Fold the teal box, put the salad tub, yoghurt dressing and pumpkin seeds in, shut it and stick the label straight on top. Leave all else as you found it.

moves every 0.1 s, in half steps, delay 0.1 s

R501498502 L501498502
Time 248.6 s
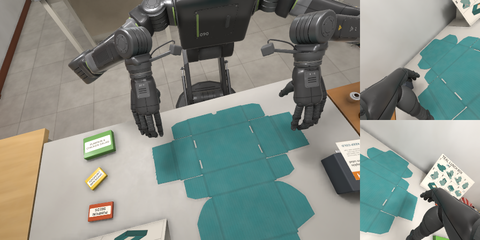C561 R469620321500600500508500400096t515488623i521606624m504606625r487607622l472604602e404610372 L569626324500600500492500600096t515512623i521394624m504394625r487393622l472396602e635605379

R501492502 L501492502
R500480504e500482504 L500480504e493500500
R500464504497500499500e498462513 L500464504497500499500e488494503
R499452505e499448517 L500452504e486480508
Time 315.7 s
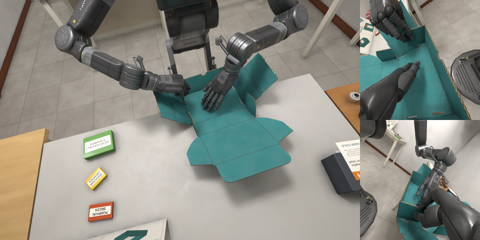C561 R485649362526597504595474516000t517539624i524552626m506554625r490543556l478542551e387603397 L528660370527595514580469551030t555396574i526357597m505346601r482355598l460377586e595622420

R510526473500504500500
R506516483 Lm500528522
hold
hold
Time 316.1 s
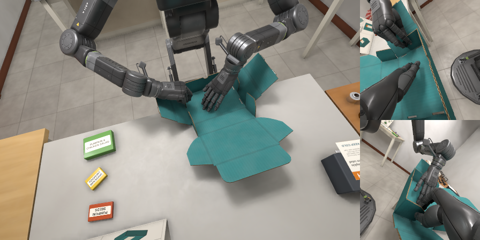C561 R486652359526597505596474514000t515540624i525551626m506555626r490543556l478542551e391605396 L528660370527595514580470551030t555396574i526357597m505346602r482355598l460377586e595622420

R508502481498506501500 L519530489516502481500
R511502468498510501500t501523490i496488495m499487492r500500501l500500501 L525530471516506481500
R512502458499510498500t502530486i495484493m499484490 L528530457516508481500
R514500457499510498500t502531485m500483489 L527530456516508481500
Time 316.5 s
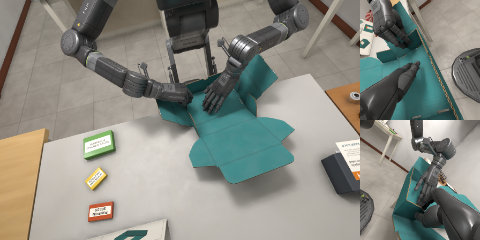C561 R487653356525597503596475510000t514540624i525550625m505555626r490543556l478542551e392606395 L529660366527595513582470548029t555396574i526357597m509348603r482355598l460377586e594621418

R514500457499510498500t504531485r500500499 L526532454516506481500m496525519
R513500460499510498500i502483492l500500499 L526532459515506479500
R511500472 L522534475m492523518
Lm490522517
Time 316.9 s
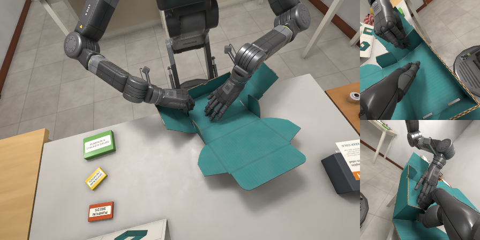C561 R489653349526597502596474505000t510539624i520549625m503555625r490543556l478542551e395607393 L532660356528595511586470541027t555396574i527357597m514351606r482355598l460377586e593619413

R507500491498502501500t508532484i499489495m501482489 Li500499499m489521516
L514534503m488520516
Lm487519515
R504500495t507531485i496491496 Lm486518515
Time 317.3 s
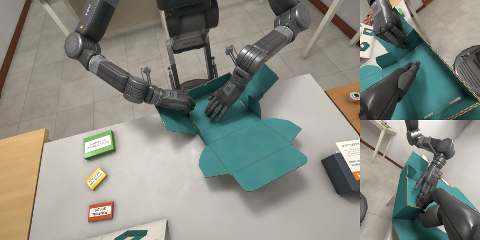C561 R489653348525597501597475504000t512540624i524548625m507555625r490543555l478542550e395607392 L532660356527596511586471541028t555396574i527356597m513351606r482355598l460377586e593618413

Lm485518515
Rt508531485i496490496m497481488 Lm484517514
Lm484516514
Ri498488495m497480488 Lm484517514
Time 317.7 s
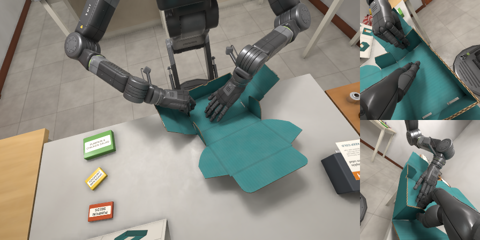C561 R489652348525597501597475504000t512540624i522549625m507556625r490543555l478542550e395607392 L532660356527596511587470540029t555396574i527356596m509349605r482355598l460377586e593618413

Lm484517513
R503508498 Lm483517513
R502512499t509531485i496491496m498480487 L509526499m483516513
R502516499 L500506493m484516513
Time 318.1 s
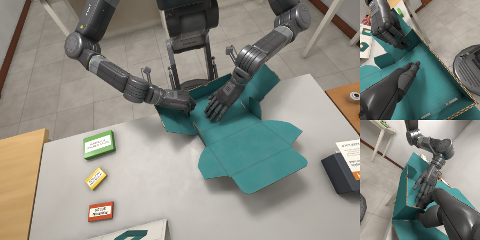C561 R489652348526597500597475504000t512540624i525548625m507556625r490543555l478542550e395607392 L532660356528595511587470540029t555396574i527356596m506348604r482355598l460377586e593618412

R502516499 L493484488m484516512
Rt511531485i497490495 L492466486m486515511
L501450495507492489500m492509506
L525430503498492504500m503498499
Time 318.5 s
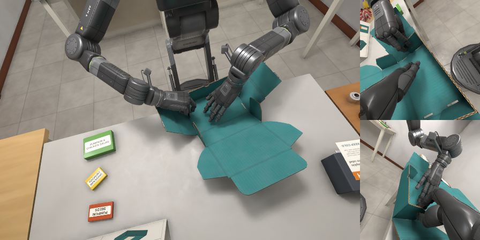C561 R489653347526597501597474504000t512541624i525548625m505556625r490543555l478542550e396607392 L530655354534593516584463540022t555396574i527356596m491363616r481355598l460377586e589616408

L550420510491492517500m510488491
L562418514488492523500m512485488
Rt512530485 L556428511489494521500m509488489
R500510504 L532458507493496511500
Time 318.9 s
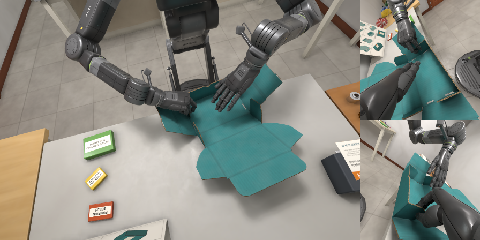C561 R490653347526597500597474504000t512541624i526548625m505556625r490543555l478542550e396607392 L539639356521597511585476547028t555396574i527356596m501351606r482355598l460377586e598613411

hold
Lm501499499
Rt512530485i494488495m499479486
L500498500
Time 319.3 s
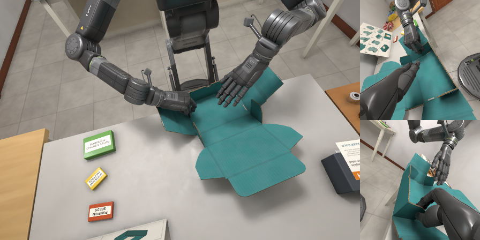C561 R490653347526597500596474504000t513541624i526549625m505556625r490543555l478542550e396607392 L542636356518598509585480548030t555396574i527356596m504347602r482355598l460377586e602612414

hold
Ri495486494m498478486 L502498503
hold
hold
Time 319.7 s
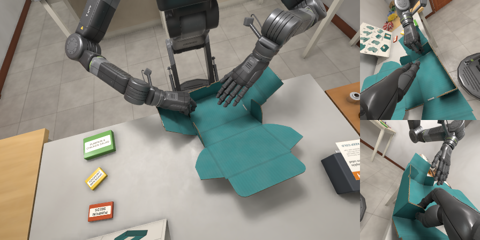C561 R490653347526597500597474504000t513541624i520551626m506556625r490543555l478542550e396607392 L542636356518598509585479548030t555396574i527356596m504347602r482355598l460377586e602612414

Rt514530485i501484493
hold
hold
Lt505502502i500502503m500501501
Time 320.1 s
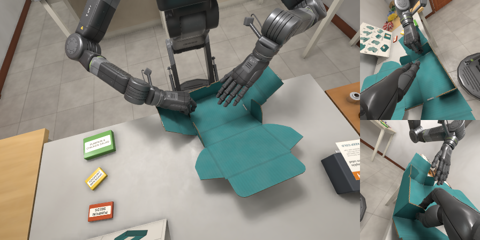C561 R490653347526597500597474505000t512541624i518551626m506556625r490543555l478542550e395607392 L542636357518598509585479548030t555396574i527356596m504347602r482355598l460377586e603612414

Lt520521513i499510511m500508507r501511510l500502502
Lt520550531i498525521m501521516r503555523l502522515
Lt497578545i497533524m502534519r506595500l512564513
Lt453591538i498524515m502535514r507589459l517579482
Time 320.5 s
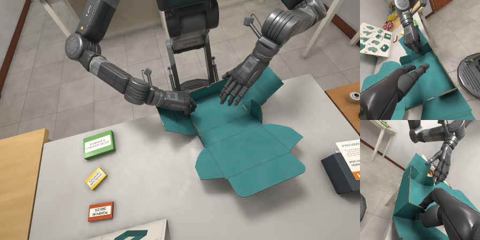C561 R490653347526597500597474505000t512541624i518551626m506556625r490543555l478542550e396607392 L542636357518598509585479548045t576426595i525372612m505361614r484388618l462390596e603612414

Lt442572521i499513507m501526508r506550448l514558460
Lt458537505i500507503m500514503l509522464
Lt484518497r500501490l505502485
Rt514529486i501483493r500499502l501499502 Lt492507498r500500496l502500494
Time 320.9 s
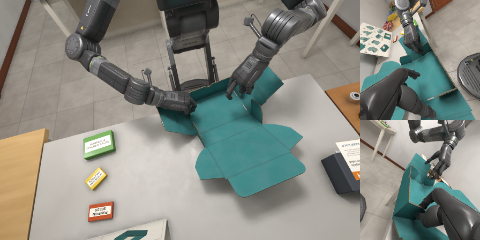C561 R490653347526597500597474505000t512541624i518551626m506556625r490543555l478542550e396607392 L542636357518598509585479548096t521506625i524393624m506393625r490460569l478461564e603612414

Rr499499506l502499505 Ll501500496
hold
Rt512530485m499478485r500499505l501500505 L501498502l500500499
Rr500498503l501499504
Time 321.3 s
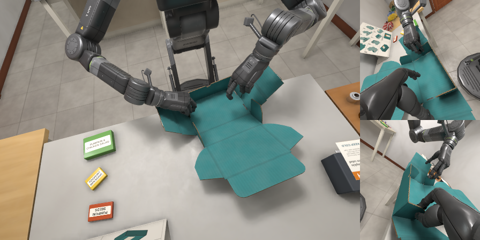C561 R490653347526597500597474504000t514541624i524550626m506556625r490541561l479541555e396607392 L542636356518598510585479548096t516511623i524394624m506394625r490460566l479461560e603612414

Rr500498503
Rr500497502l502498502 Lt500501500
hold
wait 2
L514498473504508511500t500495501i500503501m500504500
